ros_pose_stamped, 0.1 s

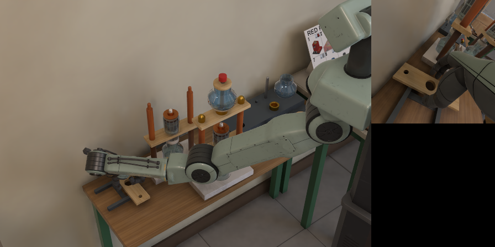R 663 256 37, 15 -3 -99, -17 -99 0, 64, tips 20 14 149, 31 97 150, 8 97 150, -13 48 80. Base. Camera -410 994 1509, 53 -51 -68, -71 -71 -2
pose: {position: {x: 0.6626, y: 0.2558, z: 0.0371}, orientation: {x: 0.993, y: -0.084, z: 0.078, w: 0.009}}
gripper: {position: 0.0639}
thumb: {thumb_x: 0.0195, thumb_y: 0.0144, thumb_z: 0.1487}
index: {index_x: 0.0311, index_y: 0.0975, index_z: 0.1500}
middle: {middle_x: 0.0084, middle_y: 0.0973, middle_z: 0.1503}
ring: {ring_x: -0.0133, ring_y: 0.0481, ring_z: 0.0796}
base: {forward: 0.0000, left: 0.0000, turn_left: 0.000}

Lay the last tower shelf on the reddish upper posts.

pose: {position: {x: 0.6627, y: 0.2559, z: 0.0290}, orientation: {x: 0.993, y: -0.084, z: 0.079, w: 0.008}}
thumb: {thumb_x: 0.0196, thumb_y: 0.0145, thumb_z: 0.1487}
index: {index_x: 0.0311, index_y: 0.0977, index_z: 0.1500}
middle: {middle_x: 0.0083, middle_y: 0.0973, middle_z: 0.1502}
ring: {ring_x: -0.0134, ring_y: 0.0481, ring_z: 0.0797}
